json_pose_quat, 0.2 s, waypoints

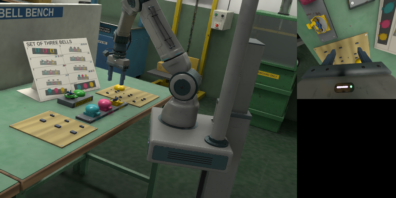R 364 -361 87, 0 1 -100, 80 -59 0, 71. Base. Camera 225 1330 595, -2 -95 -32, -99 -3 15
{"arm": {"position": [0.364, -0.361, 0.087], "rotation": [0.003, -0.893, -0.450, -0.002], "gripper": 0.071}, "base": [0.000, 0.000, 0.000]}

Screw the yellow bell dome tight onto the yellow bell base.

{"arm": {"position": [0.357, -0.461, 0.077], "rotation": [-0.001, -0.644, -0.765, 0.000]}}
